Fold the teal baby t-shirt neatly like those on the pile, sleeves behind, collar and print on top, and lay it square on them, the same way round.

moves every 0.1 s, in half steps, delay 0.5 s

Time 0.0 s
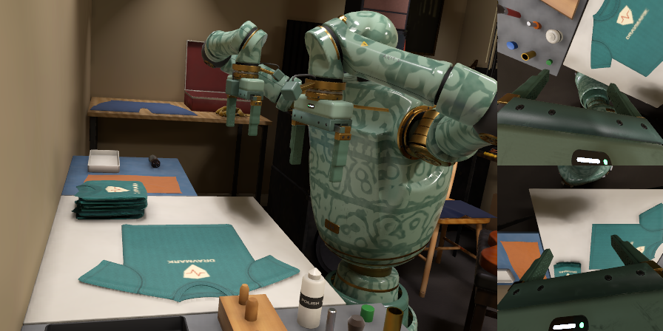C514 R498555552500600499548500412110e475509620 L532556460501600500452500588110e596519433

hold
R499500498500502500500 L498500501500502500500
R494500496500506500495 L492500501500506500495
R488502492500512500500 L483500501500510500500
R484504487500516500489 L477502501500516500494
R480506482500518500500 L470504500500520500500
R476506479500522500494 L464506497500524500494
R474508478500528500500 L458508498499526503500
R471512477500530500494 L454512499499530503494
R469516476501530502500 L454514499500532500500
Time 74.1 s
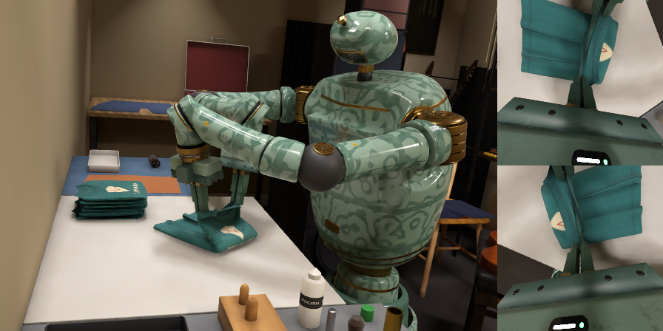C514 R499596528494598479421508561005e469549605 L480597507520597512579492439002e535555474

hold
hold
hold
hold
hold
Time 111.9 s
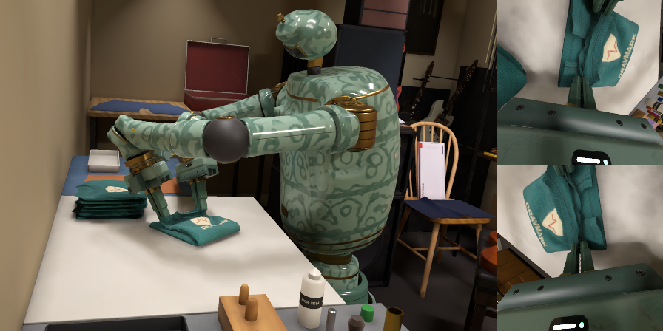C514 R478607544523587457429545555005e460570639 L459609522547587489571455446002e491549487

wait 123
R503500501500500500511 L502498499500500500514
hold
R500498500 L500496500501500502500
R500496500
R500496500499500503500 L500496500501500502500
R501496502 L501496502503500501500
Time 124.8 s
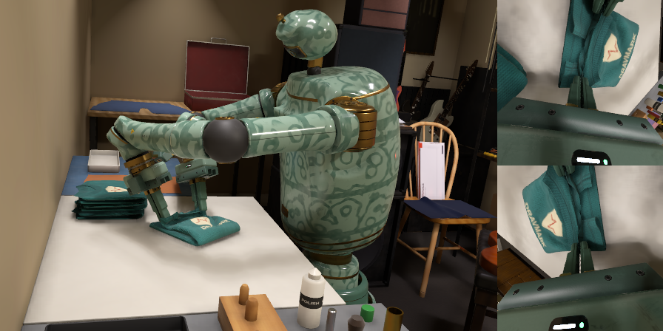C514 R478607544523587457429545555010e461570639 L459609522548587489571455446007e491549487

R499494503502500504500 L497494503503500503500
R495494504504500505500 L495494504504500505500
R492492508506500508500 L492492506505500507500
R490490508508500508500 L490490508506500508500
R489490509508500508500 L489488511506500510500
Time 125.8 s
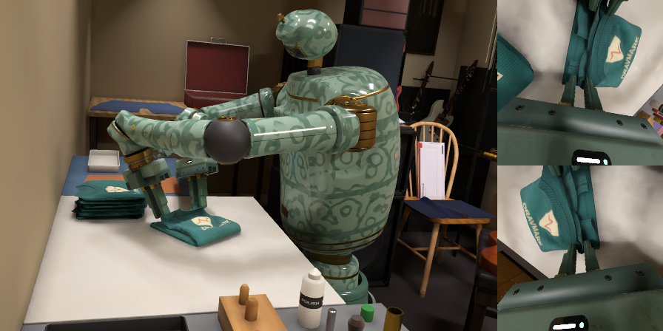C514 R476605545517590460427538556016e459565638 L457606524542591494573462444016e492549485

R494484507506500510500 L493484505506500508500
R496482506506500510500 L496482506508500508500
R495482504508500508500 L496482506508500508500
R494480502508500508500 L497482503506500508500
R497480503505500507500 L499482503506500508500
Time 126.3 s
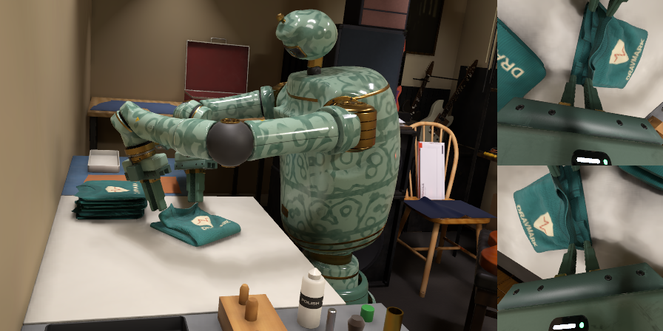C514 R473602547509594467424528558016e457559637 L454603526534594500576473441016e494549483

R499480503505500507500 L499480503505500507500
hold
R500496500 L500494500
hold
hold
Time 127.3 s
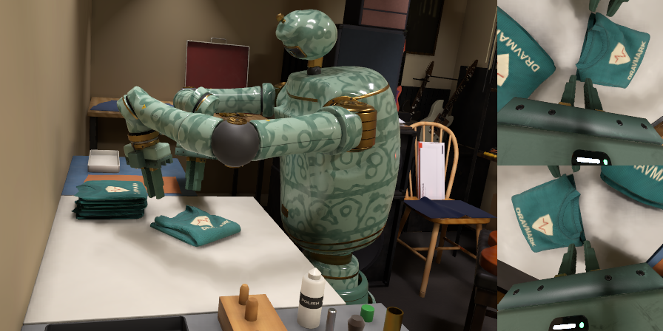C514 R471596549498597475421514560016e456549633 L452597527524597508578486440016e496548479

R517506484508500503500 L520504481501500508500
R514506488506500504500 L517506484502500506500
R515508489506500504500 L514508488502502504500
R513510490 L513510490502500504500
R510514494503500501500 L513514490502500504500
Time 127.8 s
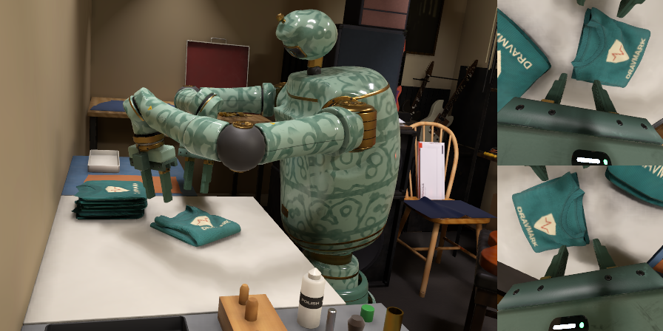C514 R474596546496598479421510561048e457547626 L455597524518598509579491440048e501550472

R508520494501500502500 L511520491
R507524495501500502500 L508524494503500501500
R506526498 L506526498
R503526501 L504526498
R503524501 L502526499
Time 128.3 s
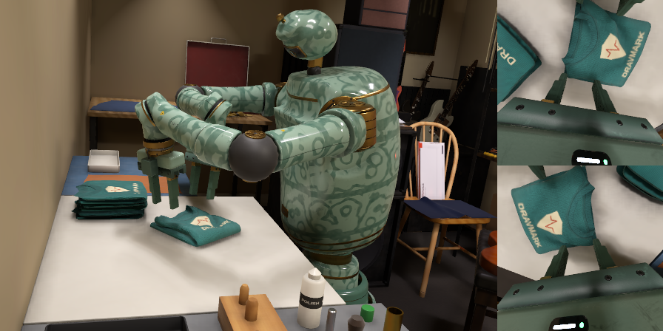C514 R478598543494598484421505561048e458546621 L459599521514599510579495439048e505552468

R500522500 L500522500
R500518500 L500518500
R500512500 L500512500
L503506501
hold
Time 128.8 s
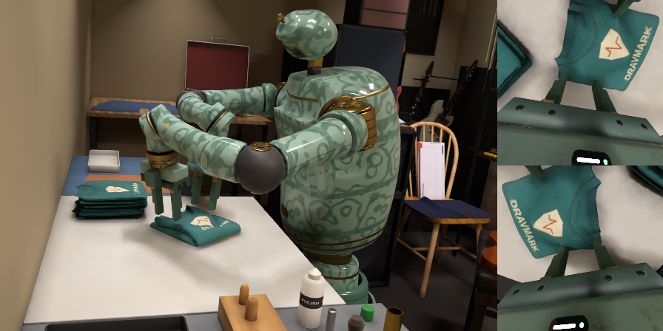C514 R479605542493599485421504561048e459551619 L461606519513598512579497439048e509558466

hold
hold
R501500502 L500500500
R501504502 L501504502
R502506499 L501506502
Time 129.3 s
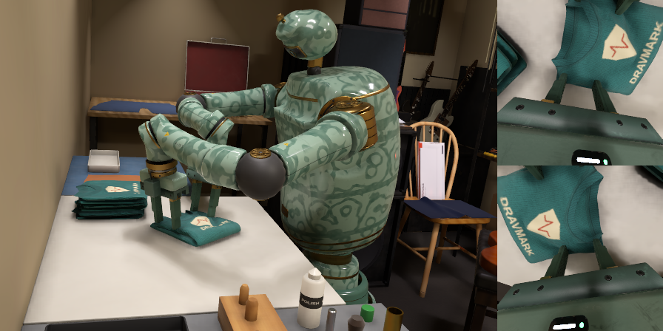C514 R479609542493599485421504561048e459552619 L461610519513598511579497439048e509560467

R502506499 L503506501
R500504500 L503504501
R500504500 L503506501
R499506498 L501506502
R499506498 L501506502
R500504500
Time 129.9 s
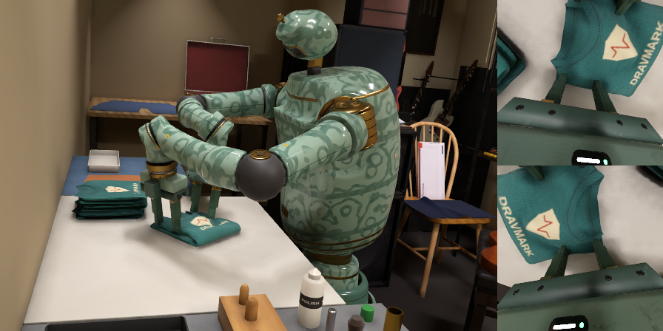C514 R479610542493599485421504561048e459553619 L461611519513598511579497439048e509560467

R502504499 L503504501
hold
R500504500 L502504499
hold
hold
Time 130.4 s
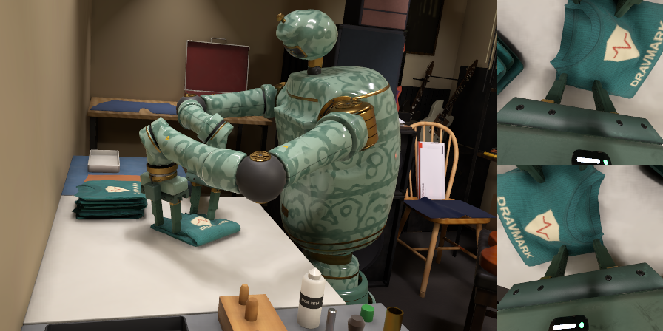C514 R479611542493599485421504561048e459554619 L461613520513599511579497439048e509561467

hold
R500504500
L501506502
R500506500500500500494 L501506502500500500494
hold
L502504499
hold
R502504499500500500494 L502506499500500500494
hold
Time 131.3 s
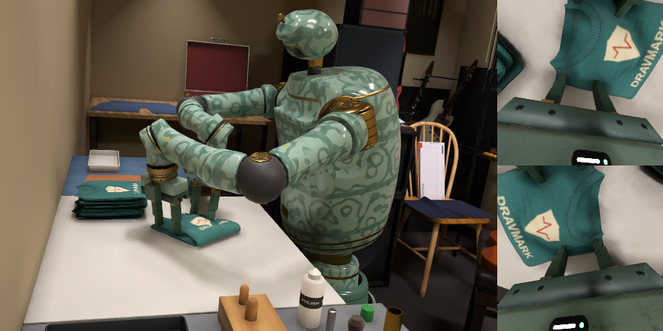C514 R479611542493599485421504561042e459554619 L461613520513599511579497439047e509562467

R500506500500500500494 L502506499498500501494
hold
R500504500500500500494 L500506500499500498494
R500506500
R500506500500500500494 L502506499500500500494
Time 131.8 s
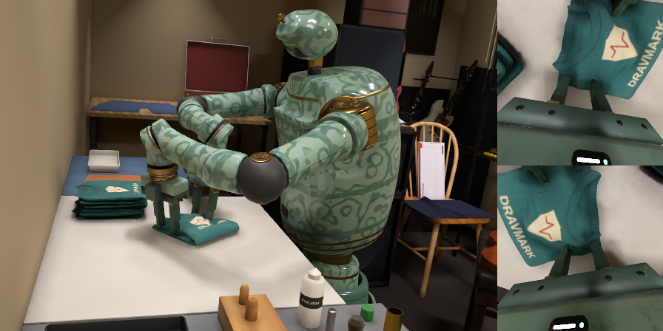C514 R479611542493599485421504561037e459554619 L461613520512599512579497439038e509562467

hold
R500506500500500500494 L502506499500500500494
hold
R500506500500500500496
hold
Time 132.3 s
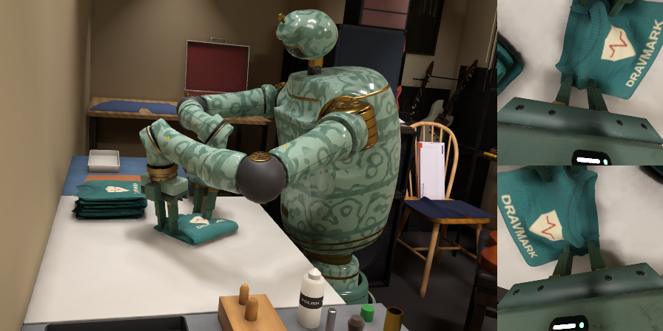C514 R479611542492598484421504562025e459554619 L461613520513599511579497439024e509561467

R500506500502500499494 L501506497499500498494
hold
R500506500500500500494 L499506498498500501494
hold
R501506502500498500496
hold
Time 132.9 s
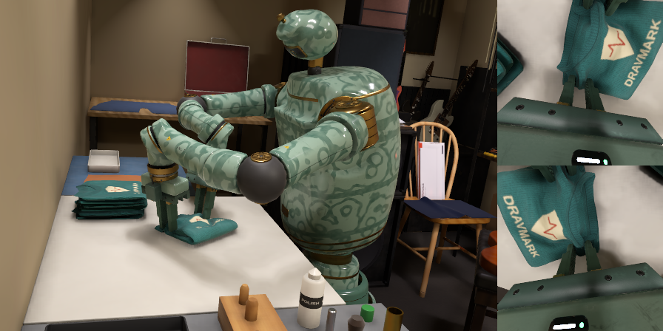C514 R479611542492598484421504562016e459554619 L461613520512599512579497439017e509562467

R500506500502500499497 L502506499500500500495
L502506499500500500504
L501508497499500498504
R500506500500500500500
R500506500500500500497
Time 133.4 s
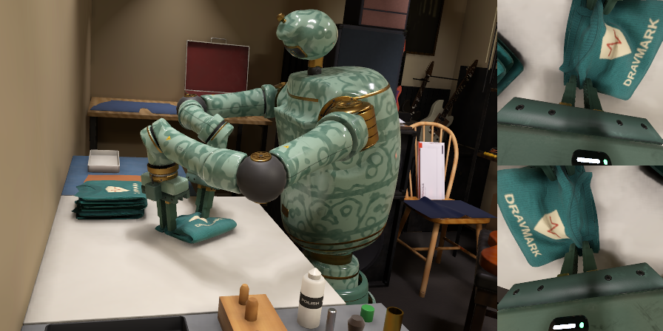C514 R479611542492598484421504561010e459554619 L461613520512599511579497439015e509561467

R500506500500500500504
R501506502500500500504
hold
R500506500
hold
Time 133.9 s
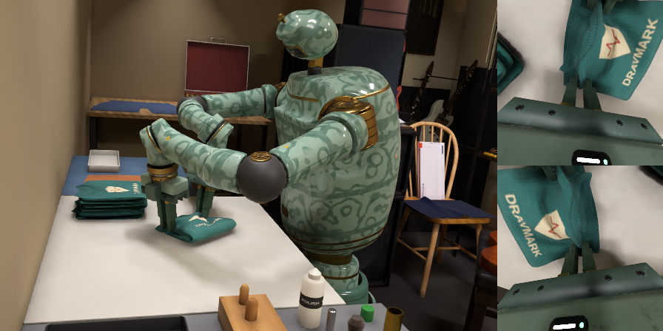C514 R479611542493599484421504561008e459554619 L461613520513599511579497439013e509561467

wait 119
R500502500 L501502497
R500496500503500501500 L501496497501500502500
R502488499 L502490499501500502504
R502484499 L502484499501500502500
R503480501501500502500 L502480499501500502504
R502480499502500504500 L502478499
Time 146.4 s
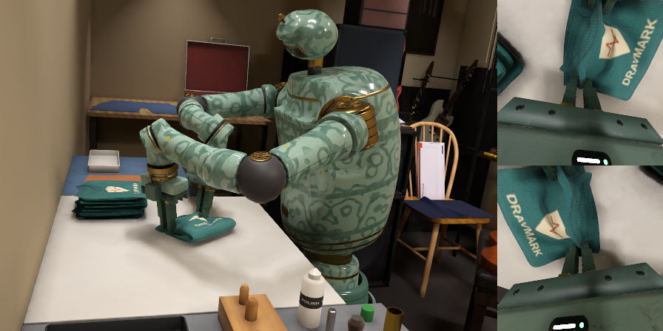C514 R479611542492598484421504561008e459554619 L461613520513598511579497439013e509561467

R504480498503500503504 L504478498501500502500
R502480499 L504480498
R502482499 L502482499501500502500
R502486499 L500484500
R500492500501500502500
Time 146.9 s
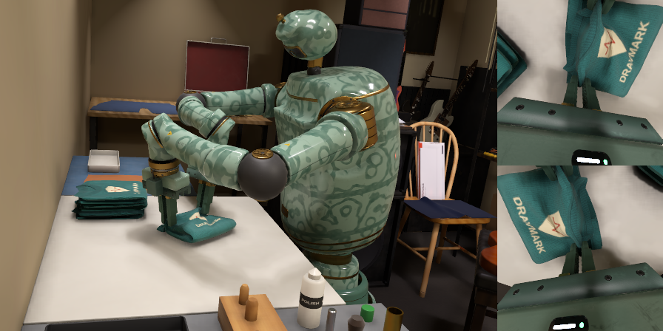C514 R479607542491599485421502561007e459551618 L461609519511599512579498439011e510560466

hold
hold
R503500501
hold
hold
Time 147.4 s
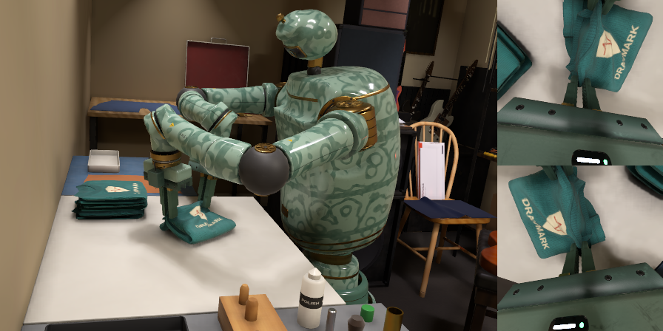C514 R480603541490599487421500561007e459547616 L462604519510599513579500439011e510557465

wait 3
R500502500 L500502500503500503500
R500504500499500498500 L500504500504500505500
R501508502 L500508500508500508500
R499510503497500497500 L501510502508500510500
R499512503 L501510502508500510500
R499510503497500499500 L500510500508500510500
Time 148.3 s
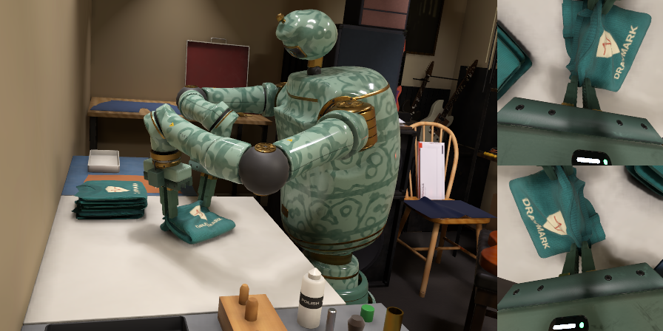C514 R480603541489599487421499561007e459547616 L462604519510599513579500439011e510557465

R501510502497500499500 L498510501508500510504
R500510500 L501512502509500511500
R500512500498498496500 L501510502509500511500
R501512502 L501510502508502510500
R501508502497500499500 L498508501506500508500
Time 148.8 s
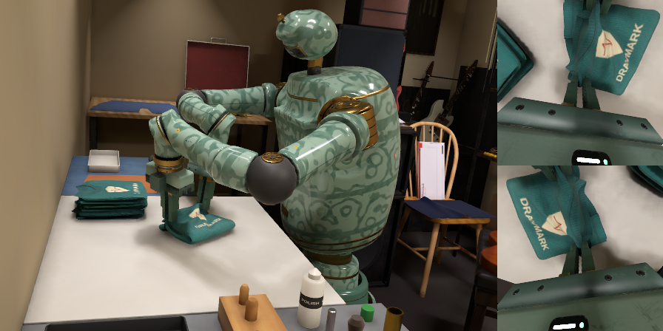C514 R479606542491599486421502561007e459550618 L462607519503598520579510439011e515561462

R499506503 L498506501505500507500
L501504502
R500502500499500498500
hold
hold
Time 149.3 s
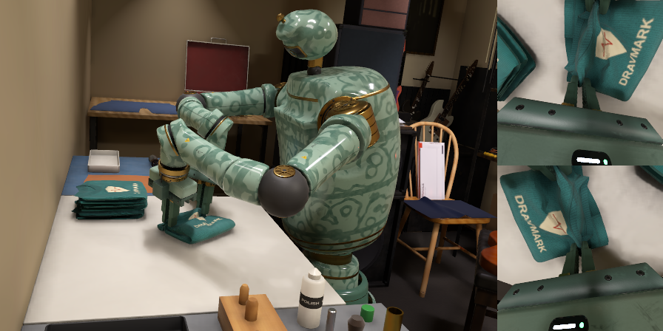C514 R479608542493598484421505561007e459552619 L461610520494596527577522440010e521566460

hold
R501498502500500500510
R499496503499500498519
R497496503
R497496503497500497510
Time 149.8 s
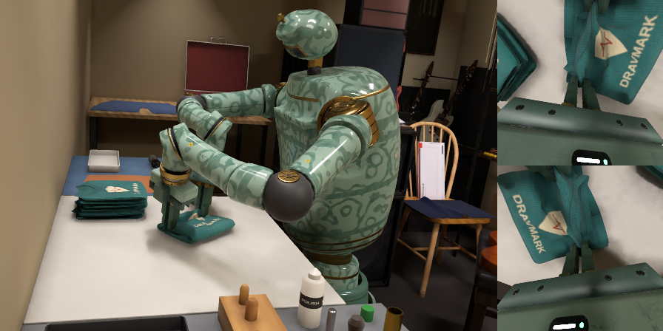C514 R479609542494598483421506561007e459553620 L461611520492596528577524440010e522567459

R497496503
R497496503499500498514
R495496504499500498500
R495496504
R495496504499500498500
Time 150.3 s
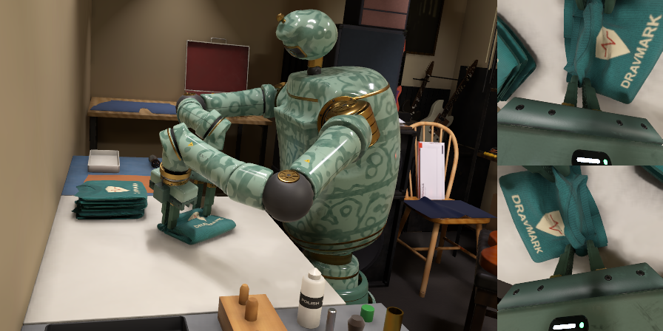C514 R478609542495598482421507561035e458553622 L461611520492596528577524440010e522567459

R495494504499500498500
hold
hold
hold
hold
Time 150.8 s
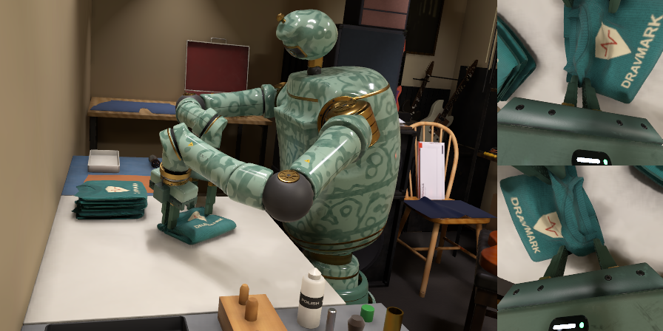C514 R477608543497598481421509561050e458553624 L461611520492596528577524440010e522567459

R500504500498500501504
R500508500
R500510500
R501508497
hold
hold
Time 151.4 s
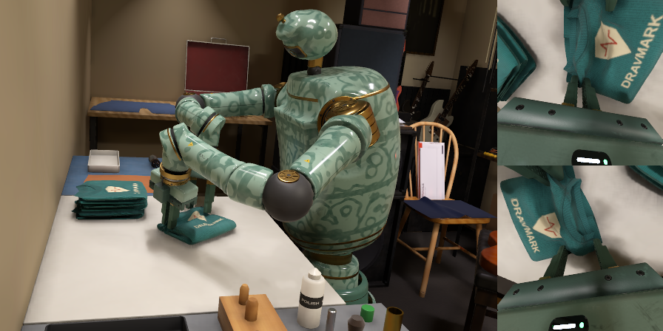C514 R476607544497598480421510561053e458554624 L461611520492596528577524440010e522567459

R501500502499502498500
hold
R500500500500500500500
hold
R500500500
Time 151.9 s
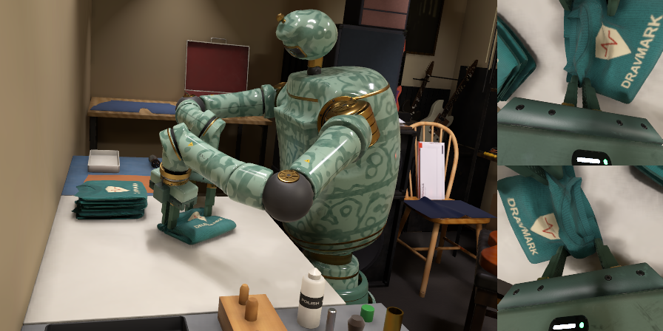C514 R476609543497598480421510561054e458555624 L461611520492596528577524440010e522567459

R500504500
R500506500
R502506499
R502504499
R502504499
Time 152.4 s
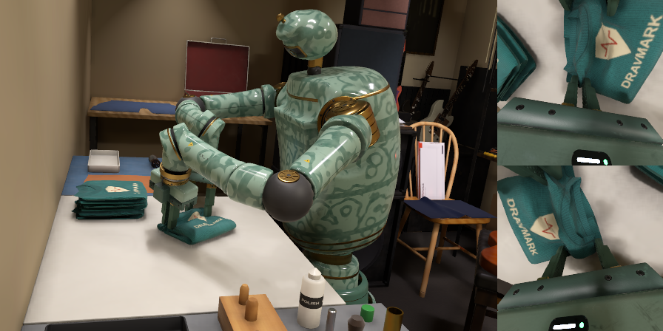C514 R476609543498598480421511561054e458555624 L461611520492596528577524440010e522567459

R499506498
R499506498
R502506499
hold
L500500500
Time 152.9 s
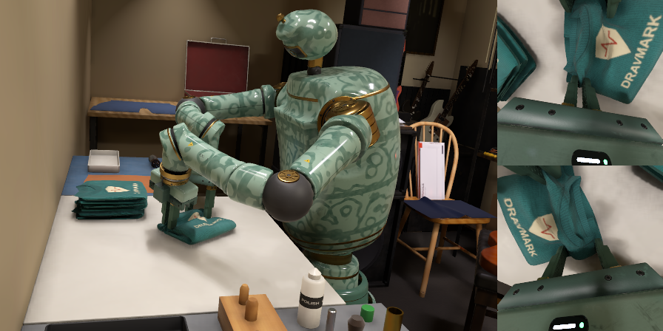C514 R476611543498598480421511561054e458556624 L461611520492596528577524440010e522567459

hold
hold
hold
hold
hold
hold
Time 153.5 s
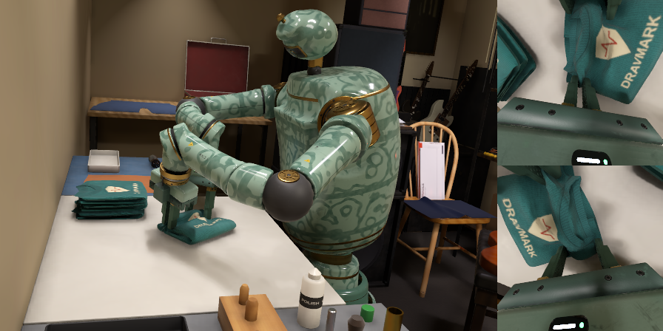C514 R476611543497598480421510561054e458556624 L461610520492596528577524440010e522567459

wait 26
R500506500499500498494
R502506499
R503506497499498498496
R505506496
R505506496500500500495
R507506497
R507504497499500498496
R506506498
R505506496
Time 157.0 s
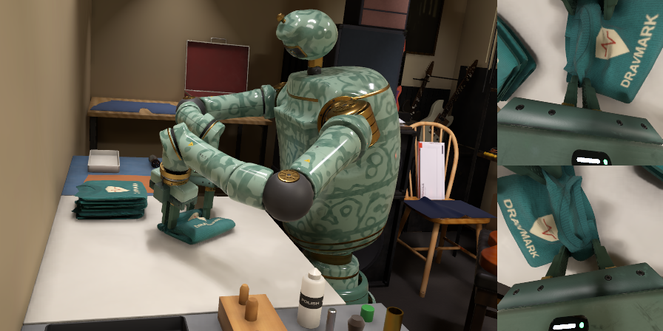C514 R476611542498598480421510561045e458556624 L461610520492596528577524440010e522567459

hold
hold
hold
hold
R504506498499500498494
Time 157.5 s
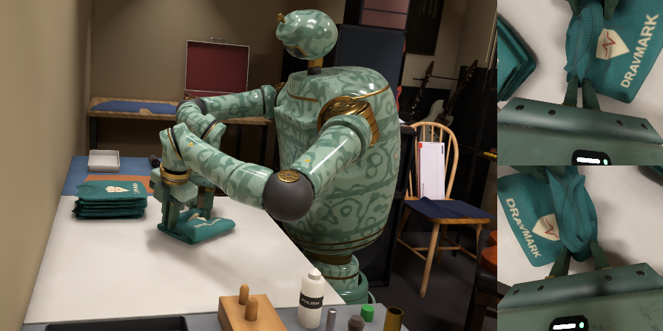C514 R477611542498598480421511561037e459556623 L461610520492596528577524440010e522567459

R506506498
R507506497499498498494
R507506497498498496500
R507506497497500497494
R507506497497500497500
R507506497498500494494
R507506497497500493500
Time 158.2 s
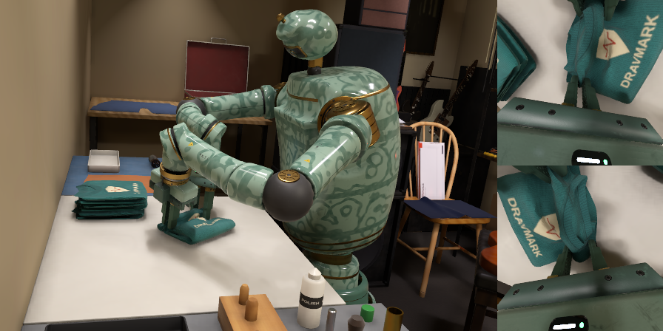C514 R478611541498598479422511561029e459557622 L461610520492596528577524440010e522567459

R507506497495500493494
R509506496496498495500
R507506497496498495494
R506506498
R504506498
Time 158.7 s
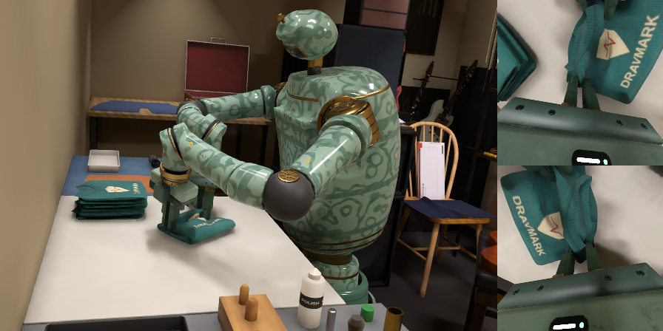C514 R479611540501597477422514560020e459558623 L461610520492596528577524440010e522567459

hold
R502506499502500499495
R502506499502500499504
R502506499500500500504
hold
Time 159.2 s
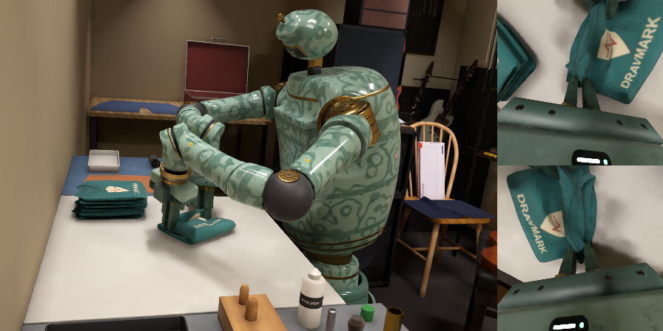C514 R480611540505596474422520559015e459560624 L461610520492596528577524440010e522567459

hold
R502502499503500501500 L500498500
R502498499503500503500 L502494499
R500492500504500505504 L502490499499500498500
R500486500505500507500 L502486499
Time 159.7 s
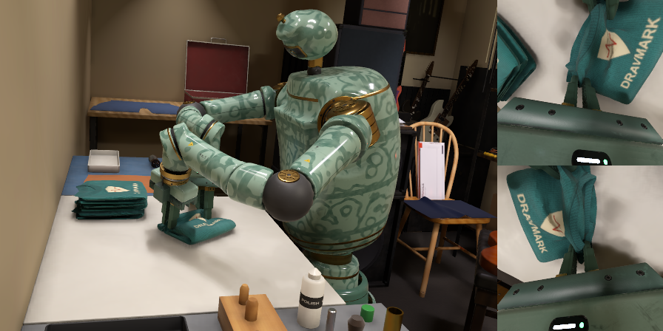C514 R480611540504597474422519560013e459560624 L461610520492596528577524440010e522567459

R501482502508500508500 L502486499498500496500
R501482502508500508500 L504484498
R500482500508500508500 L504484498497500497500
R500480500508500508500 L504486498
R501480502508500508500 L502484499499500498500
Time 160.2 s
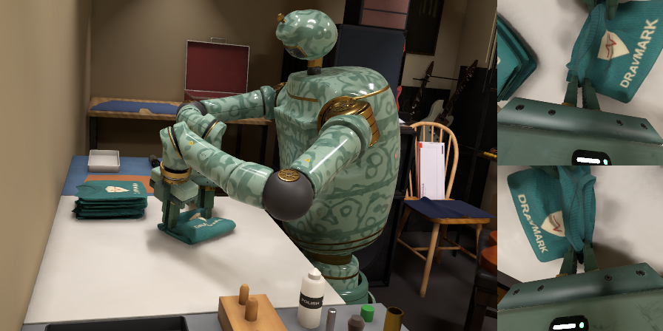C514 R481610540503597476422517560012e459558623 L461609520492596528577524440010e521566459

R500480500506500510504 L502484499499500498500
R500482500506500510500 L502486499497500497500
R500482500506500508500 L504486498
R501486502505502507500 L504488498499500498500
R501488502504502505500 L502490499499500498500
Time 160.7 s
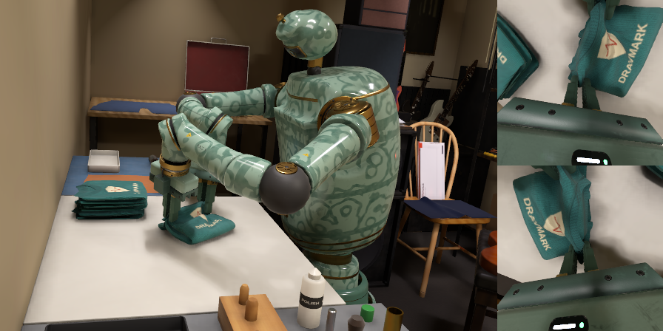C514 R480605540495598483421506561012e459550617 L462605519495596526577521440010e520562459

hold
L501498502
hold
hold
hold
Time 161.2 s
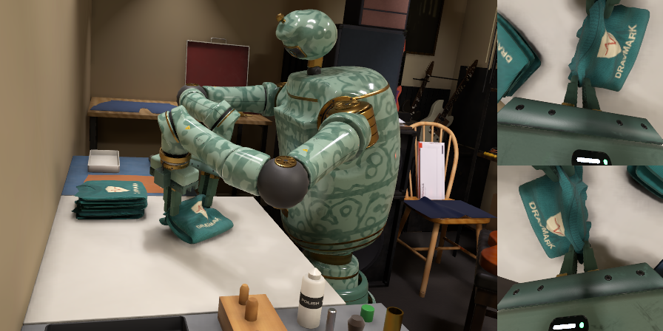C514 R480601540487598488421497562012e460544614 L462602519497597525578518440010e518560459

hold
R504494498 L502494499
R506488498501498502500 L506488498497500499500
R507482497502498504500 L507482497
R507476497502500506500 L509478496497498497500
R507472497503500507500 L511474495
R510468498503498507500 L511470495498498496500
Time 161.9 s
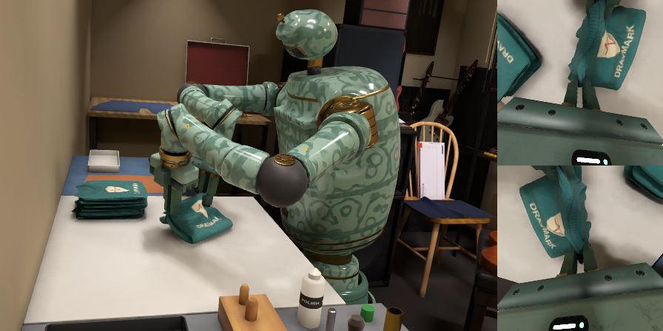C514 R480601540487599489421497562012e460544613 L462601519497597525578518440010e518560459

R510462498503496507500 L511464495498498494500
R506460500502496506500 L511460495496498495500
R504458500502496504500 L508460499497496499500
R503458501502496504500 L506460500500494500500
R497458503502492504500 L505460502500492500500
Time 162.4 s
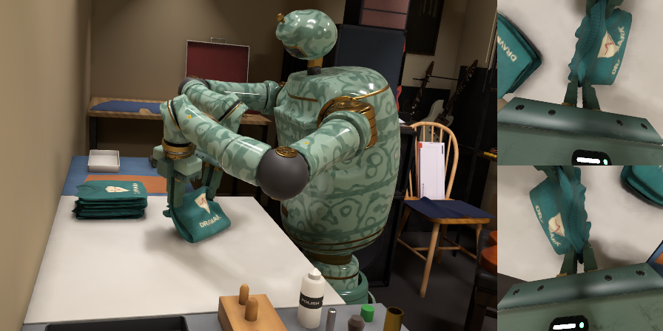C514 R482594539482598490421492560012e461538610 L465595518499597523579515440010e518555458

R494458507501488502500 L503460503500488500500
R490460513500486500500 L500460506500486500500
R486462514500484500500 L500462506500484500500
R485464515500482500500 L499466507501482502500
R483470518501482502500 L499472507501482502500
